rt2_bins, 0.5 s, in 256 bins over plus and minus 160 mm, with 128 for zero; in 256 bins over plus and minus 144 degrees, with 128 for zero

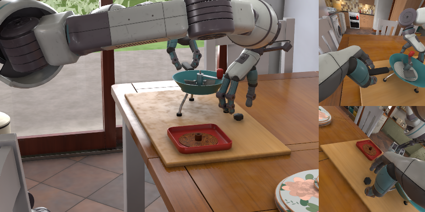R 700 -410 847, 0 0 -100, -100 2 0, 66, tips 21 15 153, 34 101 155, 9 101 154. L 742 -99 902, -25 -56 -79, -91 41 0, 30, tips 21 -33 153, 30 -83 155, 6 -83 154. Camera -465 -1500 1406, 58 74 -34, 79 -61 1

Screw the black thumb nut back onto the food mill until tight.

0 130 127 113 128 128 128 163 128 139 128 128 118 128 128 118 128 128 128 128 128 128 128 192 128 128 128 128 128 128 128 128 128
